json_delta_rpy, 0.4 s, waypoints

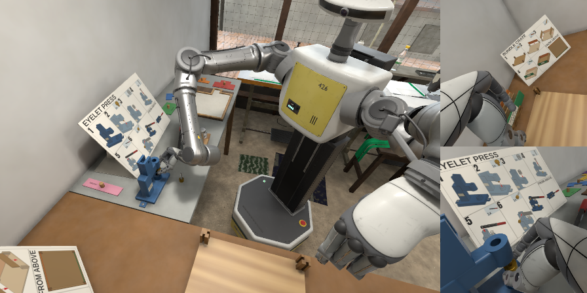R 678 -170 64, 74 -9 -66, -13 -99 -1, 8, tips 16 33 134, 17 67 135, 7 48 68, -11 46 60. L 547 392 388, 0 0 -100, -100 0 0, 22, tips 14 -24 134, 16 -78 135, 7 -47 80, -11 -43 72. Base. Camera 786 388 712, -42 -59 -69, -85 52 7

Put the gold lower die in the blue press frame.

{"right": {"position": {"x": 8.2, "y": 0.0, "z": -0.9}, "rotation": {"roll": -0.2, "pitch": 0.3, "yaw": 0.2}, "grip": 0.00, "thumb": {"thumb_x": 1.3, "thumb_y": 15.8, "thumb_z": -4.8}, "index": {"index_x": 1.6, "index_y": -15.3, "index_z": -5.2}, "middle": {"middle_x": -0.1, "middle_y": -1.3, "middle_z": 1.5}, "ring": {"ring_x": 0.0, "ring_y": -1.1, "ring_z": 1.2}}, "left": {"position": {"x": 0.1, "y": 0.4, "z": 0.0}, "rotation": {"roll": 0.0, "pitch": -0.1, "yaw": 0.0}, "grip": 0.22, "thumb": {"thumb_x": -0.4, "thumb_y": 0.5, "thumb_z": -0.2}, "index": {"index_x": -0.4, "index_y": 0.3, "index_z": 0.5}, "middle": {"middle_x": -0.1, "middle_y": -0.2, "middle_z": -0.3}, "ring": {"ring_x": 0.0, "ring_y": 0.0, "ring_z": -0.1}}, "base": {"forward": 0.2, "left": -0.2, "turn_left": 0.0}}
